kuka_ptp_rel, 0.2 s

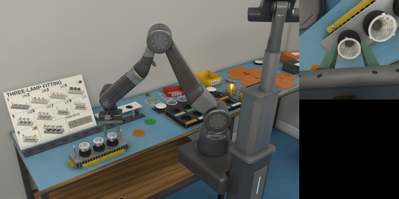R joints -54 42 90 0 47 84, 400 352 95, 0 0 -100, 50 86 0, 48. Torso joints 469. Base. Camera -808 946 975, 74 -50 -46, -56 -83 -1

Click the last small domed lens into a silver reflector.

PTP_REL {A1 -0.05, A2 -0.70, A3 -0.18, A4 -0.14, A5 0.87, A6 0.16}
GRIP(62.8)
